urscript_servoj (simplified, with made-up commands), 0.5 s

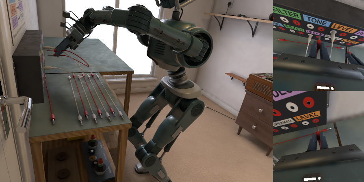R joints 111 47 -116 105 -123 55 -107, 600 -218 151, 71 0 -70, 0 -100 0, 12. L joints 110 6 -102 81 -114 73 -99, 600 -40 221, 71 -1 -71, 0 -100 0, 12. Torso joints 316. Base. Camera 647 913 448, -40 -82 -41, -91 39 11
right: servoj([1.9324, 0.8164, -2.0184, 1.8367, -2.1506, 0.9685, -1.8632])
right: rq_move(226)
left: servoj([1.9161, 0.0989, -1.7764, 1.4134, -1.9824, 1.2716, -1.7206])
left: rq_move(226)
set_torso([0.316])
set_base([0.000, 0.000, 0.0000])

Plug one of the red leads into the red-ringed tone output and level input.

right: servoj([1.9249, 0.7995, -2.0153, 1.8031, -2.1397, 0.9585, -1.8780])
right: rq_move(255)
left: servoj([1.9068, 0.0873, -1.7771, 1.3648, -1.9787, 1.2549, -1.7528])
left: rq_move(255)
